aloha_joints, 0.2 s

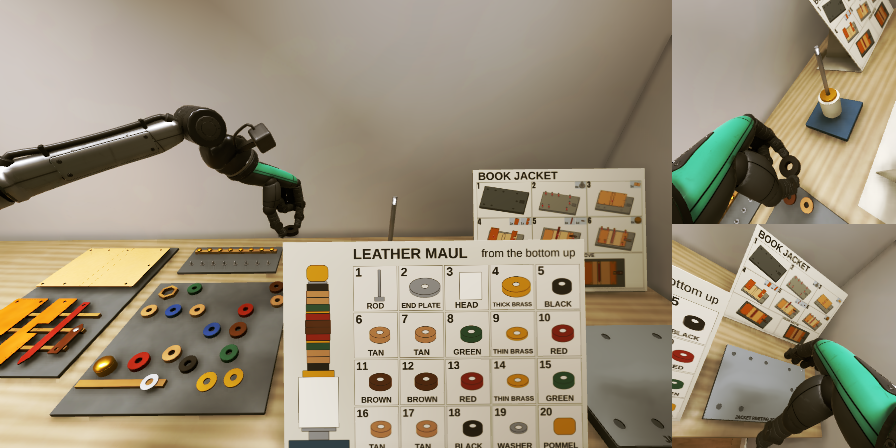R joints 89 110 -55 128 -92 78 -144, 379 -425 251, 0 0 -100, 97 -26 0, 96, tips 15 -12 123, 21 106 124, 4 106 125, -13 107 122, -28 104 102. L joints 110 48 -89 91 99 -62 16, 581 126 218, -10 -14 -98, -86 51 2, 15, tips 15 -25 124, 15 -66 125, 7 -44 68, -10 -41 61, -21 -40 55. Torso joints 228. Base. Camera 158 6 464, 87 6 -49, 7 -100 -1
[1.928, 0.840, -1.560, 1.581, 1.723, -1.088, 0.281, 0.16, 0.015, -0.025, 0.124, 0.015, -0.066, 0.125, 0.007, -0.044, 0.068, -0.010, -0.041, 0.061, -0.021, -0.040, 0.055, 1.545, 1.917, -0.952, 2.234, -1.611, 1.369, -2.511, 1.00, 0.015, -0.012, 0.123, 0.021, 0.106, 0.124, 0.004, 0.106, 0.125, -0.013, 0.107, 0.122, -0.028, 0.104, 0.102, 0.228, 0.000, 0.000, 0.000]

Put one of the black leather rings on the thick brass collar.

[1.959, 0.676, -1.555, 1.472, 1.665, -1.109, 0.419, 0.00, 0.015, -0.030, 0.123, 0.015, -0.062, 0.124, 0.007, -0.044, 0.068, -0.010, -0.041, 0.061, -0.021, -0.040, 0.055, 1.540, 1.919, -0.962, 2.236, -1.616, 1.359, -2.510, 1.00, 0.015, -0.012, 0.123, 0.021, 0.106, 0.124, 0.004, 0.106, 0.125, -0.013, 0.107, 0.122, -0.028, 0.104, 0.102, 0.231, 0.000, 0.000, 0.000]
